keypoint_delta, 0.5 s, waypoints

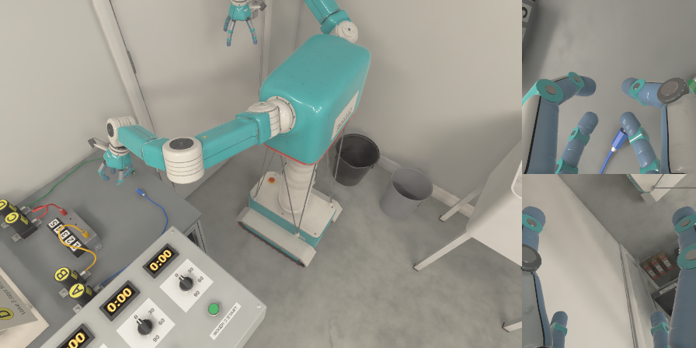R -55 708 1171, 0 100 0, -56 0 -83, 126, tips 0 -73 123, 72 0 123, 0 72 123, -72 0 123. L -460 904 615, -35 92 -19, -51 -2 86, 34, tips 0 24 123, 24 0 123, 0 -24 123, -24 0 123. Base. Camera 982, 3 82 58, 100 -4 0

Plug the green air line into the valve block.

R500500500 L452526562613524526576513521t500500500i500500500m500500500r500500500 B500500500
